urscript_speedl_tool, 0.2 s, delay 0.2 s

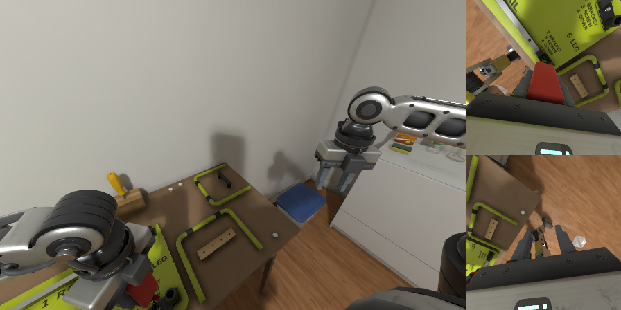R 258 294 299, 0 100 0, 99 0 -10, 46. L -185 381 112, -1 100 0, 21 0 98, 42. Base. Head -25 34. Camera 560, 0 55 83, 100 0 0

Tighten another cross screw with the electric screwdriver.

speedl(in_tool([0.000, 0.000, 0.000, 0.00, 0.00, 0.00]), a=5) # right
rq_move(148) # right
speedl(in_tool([0.000, -0.001, 0.002, 0.00, 0.00, 0.00]), a=5) # left
rq_move(252) # left
set_base([0.000, 0.000, 0.00])
set_head([0.00, 0.00])
